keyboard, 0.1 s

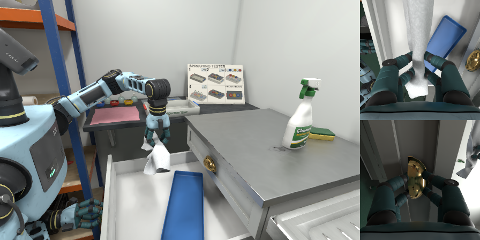R -285 595 499, 95 7 32, 7 -100 2, 12, tips 19 -19 130, 19 10 129, -19 10 129, -19 -18 130. L -77 352 606, -3 100 6, 93 0 36, 3, tips 19 8 130, 19 -11 131, -19 -10 131, -19 7 131. Base. Camera 1254, 1 38 93, 100 -3 0

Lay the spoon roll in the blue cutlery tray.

R> x12 L> x3
